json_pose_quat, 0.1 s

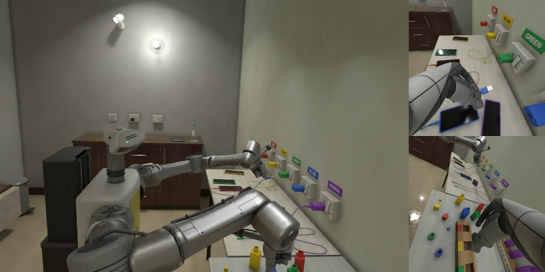R 543 -367 202, 4 8 -100, 50 86 9, 8, tips 17 33 122, 18 68 123, 7 47 80, -11 43 71. L 769 404 178, 57 -14 -81, 11 -96 24, 0, tips 19 -46 123, 19 -61 123, 7 -49 68, -11 -46 60. Base. Camera 285 -1005 690, 9 98 -19, 100 -8 4
{"right": {"position": [0.543, -0.367, 0.202], "rotation": [0.008, 0.261, 0.964, 0.042], "gripper": 0.008, "thumb": [0.017, 0.033, 0.122], "index": [0.018, 0.068, 0.123], "middle": [0.007, 0.047, 0.080], "ring": [-0.011, 0.043, 0.071]}, "left": {"position": [0.769, 0.404, 0.178], "rotation": [0.101, 0.948, 0.087, 0.289], "gripper": 0.000, "thumb": [0.019, -0.046, 0.123], "index": [0.019, -0.061, 0.123], "middle": [0.007, -0.049, 0.068], "ring": [-0.011, -0.046, 0.060]}, "base": [0.000, 0.000, 0.000]}

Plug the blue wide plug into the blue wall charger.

{"right": {"position": [0.543, -0.368, 0.202], "rotation": [0.008, 0.261, 0.964, 0.043], "thumb": [0.016, 0.034, 0.122], "index": [0.018, 0.069, 0.124]}, "left": {"position": [0.804, 0.368, 0.160], "rotation": [0.100, 0.947, 0.087, 0.292], "thumb": [0.024, -0.078, 0.101], "index": [0.026, -0.031, 0.100]}}
